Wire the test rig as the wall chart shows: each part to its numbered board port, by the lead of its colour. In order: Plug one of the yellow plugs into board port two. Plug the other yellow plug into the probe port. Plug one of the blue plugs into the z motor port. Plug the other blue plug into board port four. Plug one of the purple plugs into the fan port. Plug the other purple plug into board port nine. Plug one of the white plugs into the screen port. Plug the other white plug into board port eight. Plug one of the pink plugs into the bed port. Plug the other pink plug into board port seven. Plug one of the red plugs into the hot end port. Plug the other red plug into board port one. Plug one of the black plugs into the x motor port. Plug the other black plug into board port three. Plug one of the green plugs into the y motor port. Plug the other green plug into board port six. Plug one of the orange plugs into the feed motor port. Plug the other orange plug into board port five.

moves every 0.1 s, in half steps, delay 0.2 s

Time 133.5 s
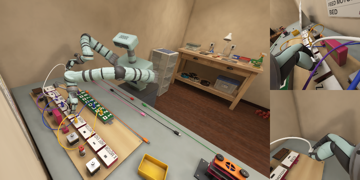C530 R378600470453571447425500566005t513526604i513549605m506538553e393553544 L420628385476593470423501564003t515472604i513450605m505463552e484577428

L502498500500500500500
L504498500
hold
hold
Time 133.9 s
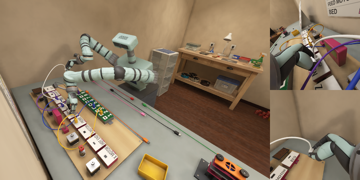C530 R378600469453571447425500566005t513526604i513549605m506538553e394553544 L420628385477593470423501564003t515472604i513450605m505463552e484576428

L504498500t502472486i506528485
L504496500t501478491i504522490
L504492500t500483494i503517493
L504488500t500487496i502514495
L504484500t500489496i502512496
L506482502t501490497i502510497
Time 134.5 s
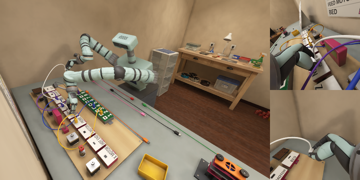C530 R378600470453571447425500566005t513526604i513549605m506538553e394553544 L420628384477593471423501564004t514473604i513450605m505463552e484575428

L506484502t502491497i502509497
Lt502492498i501508498
Lt502493498i501507498
Lm500500501
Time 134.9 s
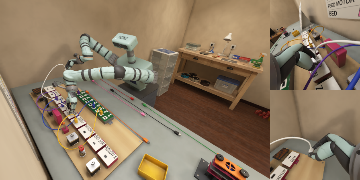C530 R378600470453571447425500566005t513526604i513549605m506538553e394553544 L420626384477593471423501564005t513473604i514449605m505463552e484574428

Lt502490497i501510497m500500502
Lt503480493i503519492
L506496502t505470485i506529484
Lt506468483i507531482
Lt506468483i507531482m500500499
Lt505468483
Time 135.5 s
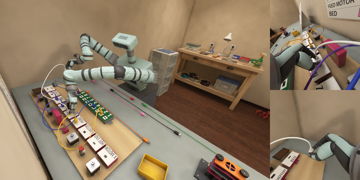C530 R378600470453571447425500566005t513526604i513549605m506538553e394553544 L420626384477593471423501564003t514472604i513450605m505463554e484574428

Lt505469484
L504504500t504470485i506529484
L504512500t504472487i506528486
L504518500t504473488i505526487
